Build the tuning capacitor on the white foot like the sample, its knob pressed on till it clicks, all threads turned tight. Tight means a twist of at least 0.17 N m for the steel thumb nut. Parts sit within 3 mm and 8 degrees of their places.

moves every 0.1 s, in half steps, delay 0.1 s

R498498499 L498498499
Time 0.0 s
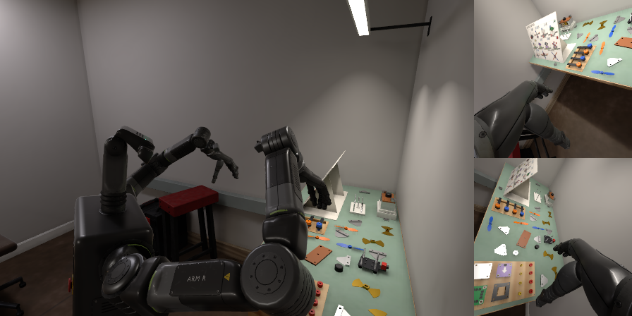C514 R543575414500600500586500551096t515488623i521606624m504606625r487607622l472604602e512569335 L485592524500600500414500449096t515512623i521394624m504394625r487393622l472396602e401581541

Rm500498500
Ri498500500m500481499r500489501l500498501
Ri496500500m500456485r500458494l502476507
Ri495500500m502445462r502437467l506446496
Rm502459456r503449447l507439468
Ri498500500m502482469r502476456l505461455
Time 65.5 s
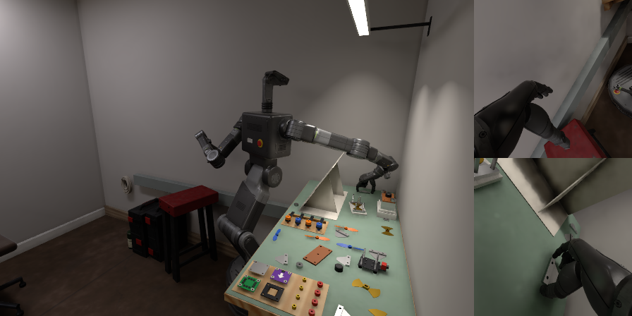C514 R697646618509597521408500538039t515509625i515583626m506544572r490540564l479539558e656569572 L459624720500600500416500446096t515512623i521394624m504394625r487393622l472396602e466602646

R502494501t501506500i501493500m500500497r500500497l501501497
R500478500i501495500m500500497r500500497
R497460497500504500500m500500497r500500497l500500498e502468465
R478444483500514500500t500506499i500495499m500500497r500501498l500500498
R456436466500524500500l500501498
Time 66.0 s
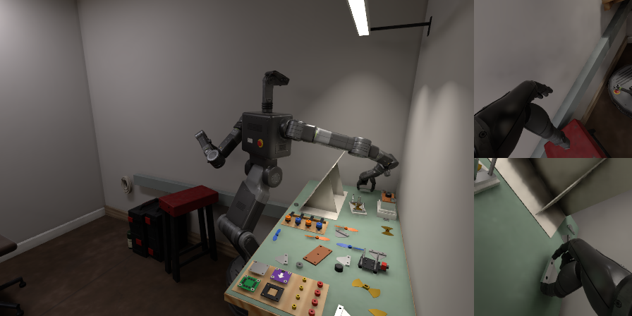C514 R696640617510597520409500541037t515510625i516581626m506544568r491540560l479539555e655564565 L459624720500600500416500446096t515512623i521394624m504394625r487393622l472396602e466602646

R434434439500528500500r499501499
R422434417502526501500
R420444396501520502500
R423454386501512502500
R429466379499502502500
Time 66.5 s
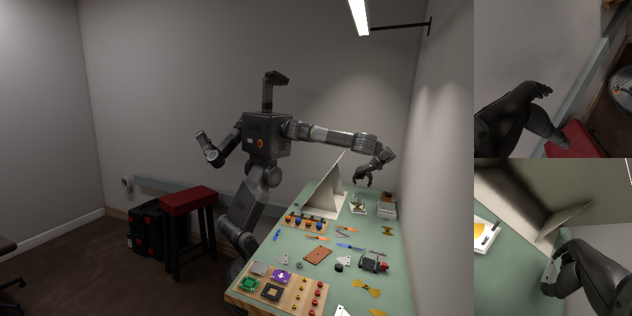C514 R679626596513597519418500558037t515510624i515581625m506544567r490541559l479541553e640554531 L459624720500600500416500446096t515512623i521394624m504394625r487393622l472396602e466602646

R436472377499494502500
R439480372499486502500
R442484369499480502500
R444492369499474502500
R446496376498470501500e435486460 Le501500498
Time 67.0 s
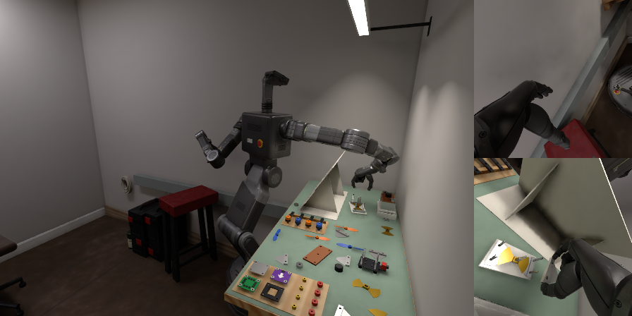C514 R664622566511597520412500548037t515510624i515581625m506544567r490541559l479541553e621547514 L459624720500600500416500446096t515512623i521394624m504394625r487393622l472396602e466602646

R452508394498468501500
R459520419500472500500
R473530449499480502500
R486534475
R497524495498496499500
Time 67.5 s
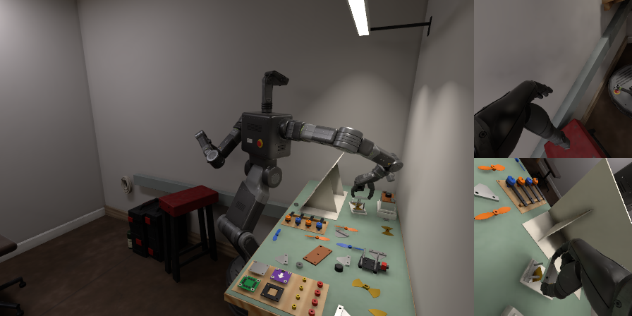C514 R655628547507597522405500531037t515510624i515581625m506544567r490541559l479541553e614546510 L459624720500600500416500446096t515512623i521394624m504394625r487393622l472396602e466602646

R499512502
hold
hold
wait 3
R503496505
hold
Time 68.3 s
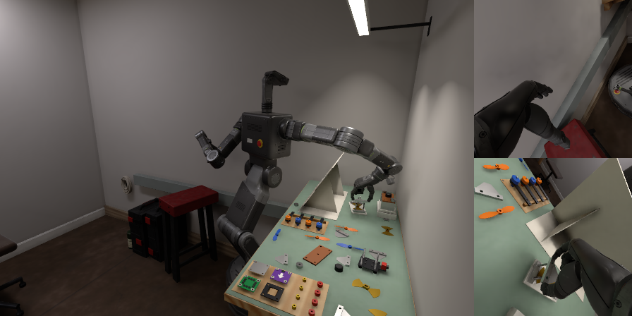C514 R655628547507597521405500530037t515510624i515581625m506544567r490541559l479541553e614546510 L459624720500600500416500446096t515512623i521394624m504394625r487393622l472396602e466602646

Rt499505500r500501499
hold
hold
R499502504500498500500
R499504504499496502500
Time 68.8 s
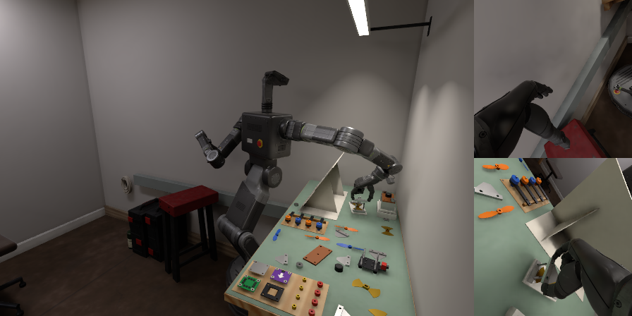C514 R655628548507597521405501530037t514510624i515581625m506544567r490542559l479541553e614546510 L459624720500600500416500446096t515512623i521394624m504394625r487393622l472396602e466602646

R499506504
R501506502
R501506502
R499506502
R499508502
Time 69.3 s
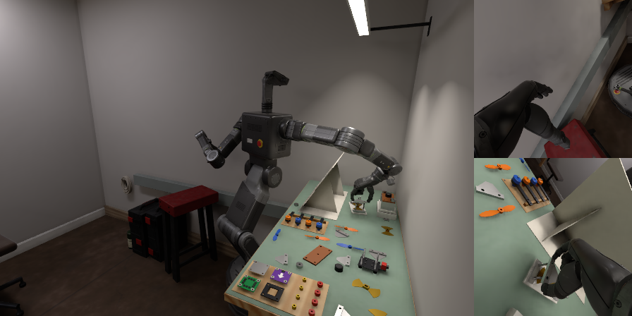C514 R655630548506597521404500529037t514510624i515581625m506544567r490542559l479541553e616546511 L459624720500600500416500446096t515512623i521394624m504394625r487393622l472396602e466602646

R499508502
R501510502
R501510502
R501510504496500501500
R500510506489500503500
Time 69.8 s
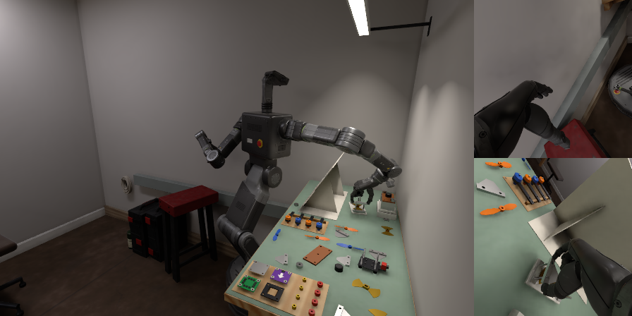C514 R655633548506598521404500529037t514510624i515581625m506544567r490542559l479541553e617547512 L459624720500600500416500446096t515512623i521394624m504394625r487393622l472396602e466602646

R502512507482500505500
R502512507477500506500
R502512507475500507500
R502514509475500507500
R502522507482500505500
